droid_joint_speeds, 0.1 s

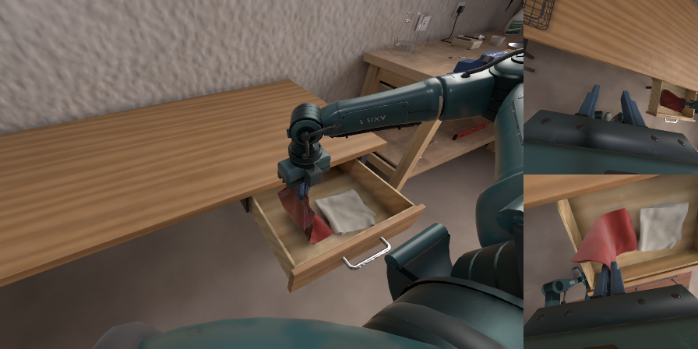R joints 107 64 -123 116 -96 75 54, 396 -317 872, 1 -11 -99, -4 -99 11, 3. L joints 146 81 -114 128 -77 80 50, 387 282 1122, 47 -22 -85, -4 -97 23, 38. Torso joints 369. Base. Head -29 43. Camera 102 -40 1302, 64 -35 -68, -48 -88 0

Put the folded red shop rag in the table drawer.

[0.06, -0.16, -0.21, 0.01, 0.00, -0.22, 0.15, 1.00, 0.00, 0.00, 0.00, 0.00, 0.00, 0.00, 0.00, 0.65, -0.002, 0.000, 0.000, 0.00, 0.00, 0.00]
